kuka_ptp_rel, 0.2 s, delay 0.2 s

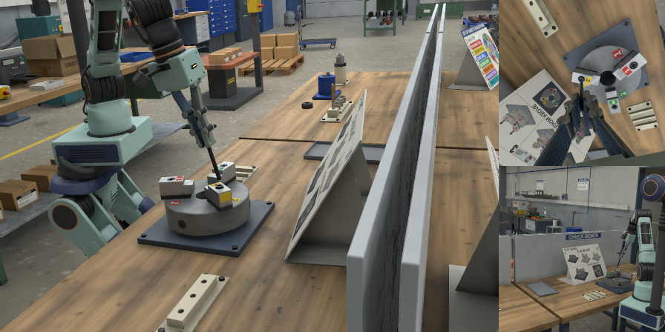R joints 48 32 -8 73 20 71 -124, 443 -429 240, 25 8 -96, -88 44 -19, 7. Torso joints 328. Base. Camera 702 -1385 540, -16 92 -35, 99 14 -7

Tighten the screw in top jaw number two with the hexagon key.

PTP_REL {A1 0.02, A2 0.03, A3 0.01, A4 0.08, A5 0.00, A6 -0.16, A7 -0.11}
GRIP(0.0)
